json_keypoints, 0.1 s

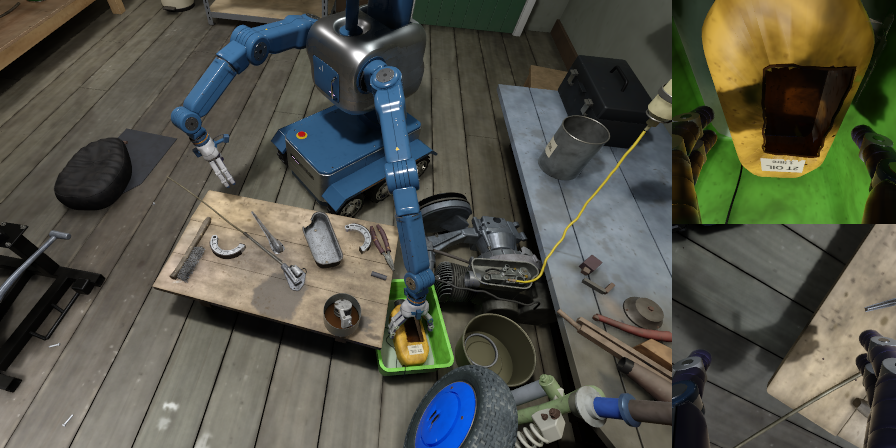R 605 -15 335, -26 13 -96, 22 97 7, 126, tips 0 -75 146, 12 74 147, -12 74 147. L 357 783 81, 18 31 -94, -88 48 -1, 122, tips 0 70 146, 12 -69 147, -12 -69 147. Camera 842 941 1253, -37 -46 -80, -81 59 3
{"right": {"points": [635.9, -30.1, 450.0, 588.8, -85.8, 330.0, 620.8, 56.4, 340.3], "thumb": [0.0, -74.9, 145.6], "index": [11.5, 73.6, 146.7], "middle": [-11.5, 73.6, 146.7]}, "left": {"points": [335.7, 746.2, 192.9, 294.6, 817.0, 80.0, 419.2, 748.7, 81.3], "thumb": [0.0, 70.1, 145.6], "index": [11.5, -69.0, 147.1], "middle": [-11.5, -69.4, 146.6]}}

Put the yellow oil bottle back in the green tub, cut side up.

{"right": {"points": [635.8, -30.1, 450.2, 588.8, -85.8, 330.1, 620.8, 56.4, 340.5]}, "left": {"points": [336.5, 759.0, 240.7, 293.9, 820.4, 122.8, 418.2, 751.0, 127.8], "thumb": [0.0, 70.0, 145.7], "middle": [-11.5, -69.5, 146.7]}}
